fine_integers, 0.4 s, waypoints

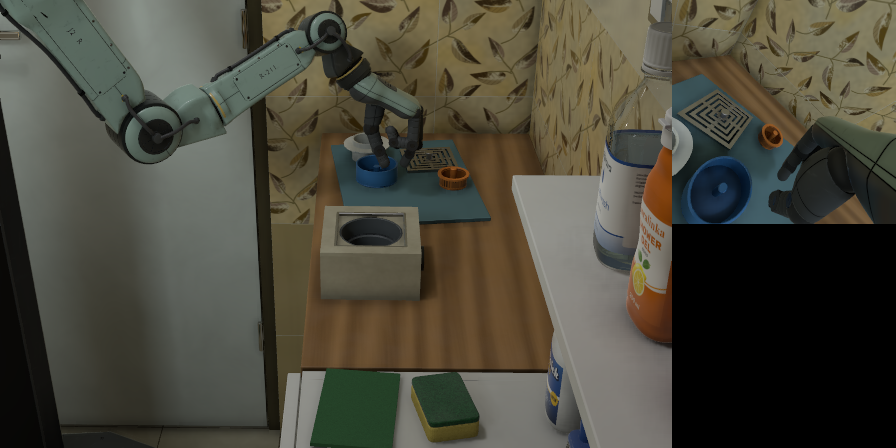R 472 486 78, 7 -10 -99, 90 44 2, 6, tips 19 38 148, 21 74 150, 8 52 90, -14 48 80. Camera 1079 -980 809, -39 79 -48, 90 44 -1
47219,48643,7809,16119,25659,-697,607,1945,3800,14838,2088,7405,15029,794,5230,8966,-1359,4832,7970

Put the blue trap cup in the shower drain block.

42006,52686,7599,15411,26028,-772,590,1980,3779,14814,2063,7474,15016,789,5227,8909,-1358,4830,8023
